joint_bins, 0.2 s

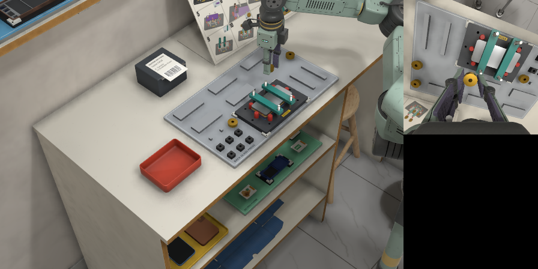R joints 63 105 -73 105 109 -102 -151, 677 -60 963, 0 -1 -100, -30 95 -1, 27. Torso joints 604. Base. Camera -127 984 2080, 50 -46 -73, -72 -69 -5

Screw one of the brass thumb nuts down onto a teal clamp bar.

124 127 127 136 128 131 129 46 129 128 128 128
